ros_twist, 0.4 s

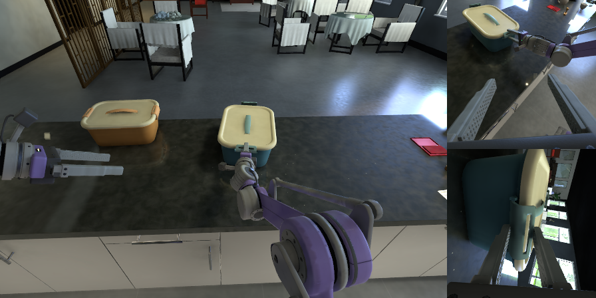R 743 -124 146, 95 -15 -28, 28 -5 96, 34. L 414 240 394, 46 -72 -53, -73 -64 23, 80. Camera 42 -3 741, 77 -3 -64, -4 -100 0

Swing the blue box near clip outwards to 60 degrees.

right_twist: {linear: {x: -0.005, y: 0.003, z: 0.000}, angular: {x: -0.04, y: -0.21, z: 0.02}}
right_gripper: {position: 0.000}
left_twist: {linear: {x: 0.000, y: 0.000, z: 0.000}, angular: {x: 0.00, y: 0.00, z: 0.00}}
left_gripper: {position: 0.080}
